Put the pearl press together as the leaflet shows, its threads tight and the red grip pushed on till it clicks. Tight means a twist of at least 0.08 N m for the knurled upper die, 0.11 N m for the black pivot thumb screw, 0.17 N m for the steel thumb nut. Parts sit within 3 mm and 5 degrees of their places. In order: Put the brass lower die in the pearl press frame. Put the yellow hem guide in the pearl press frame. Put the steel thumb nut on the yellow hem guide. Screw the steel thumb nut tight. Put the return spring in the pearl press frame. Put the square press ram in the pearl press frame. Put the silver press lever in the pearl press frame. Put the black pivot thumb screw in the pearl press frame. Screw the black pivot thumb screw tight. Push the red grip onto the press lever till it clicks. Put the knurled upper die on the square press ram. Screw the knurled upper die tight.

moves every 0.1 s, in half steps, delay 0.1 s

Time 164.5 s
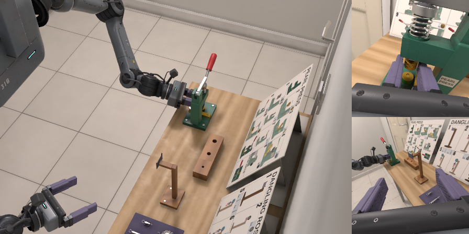C549 R433767412577521561562500422094e305730371 L520817541596521479479500402029e429761613

L445498512
L434496517
L441492518
L454486520
L461472532
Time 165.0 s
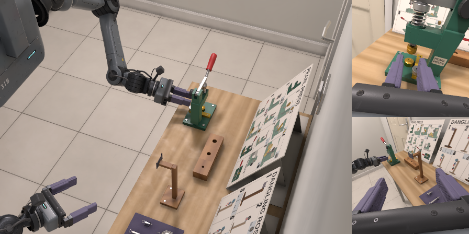C549 R433767412577521561562500422094e305730371 L506816545596521479479500402029e425758618

L461460545
L468462544
L477474530
L490488512
hold
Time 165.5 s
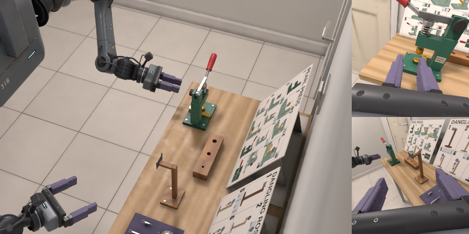C549 R433767412577521561562500422094e305730371 L497807554596521479479500402029e422748626

L500500500
hold
hold
hold
hold
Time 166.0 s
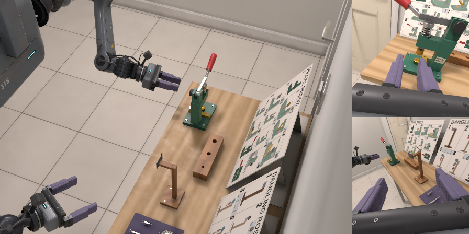C549 R433767412577521561562500422094e305730371 L497807555596521479479500402029e422748627

hold
hold
hold
hold
hold
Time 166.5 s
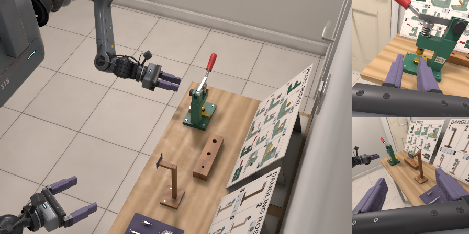C549 R433767412577521561562500422094e305730371 L497807555596521479479500402029e422748627

done
